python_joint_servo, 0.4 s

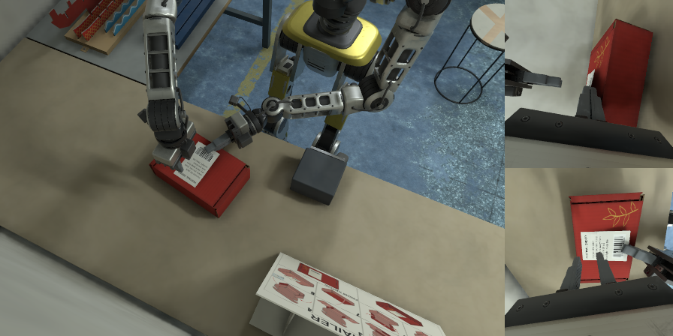R joints 95 11 -120 53 -68 70 -61, 576 -115 151, 0 0 -100, -99 -13 0, 28. L joints 11 1 -54 81 -68 -27 -10, 484 -104 83, 89 -43 -14, -12 6 -99, 0. Torso joints 461. Base. Camera 836 267 990, -36 -24 -90, -53 85 -1
right.servo_j([1.658, 0.195, -2.101, 0.928, -1.178, 1.225, -1.062])
right.gripper.move(0.028)
left.servo_j([0.200, 0.016, -0.935, 1.419, -1.183, -0.475, -0.174])
left.gripper.move(0.000)
torso.move(0.461)
base.move(0.000, 0.000, 0.000)

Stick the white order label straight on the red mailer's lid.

left.servo_j([0.200, 0.016, -0.935, 1.419, -1.182, -0.475, -0.175])
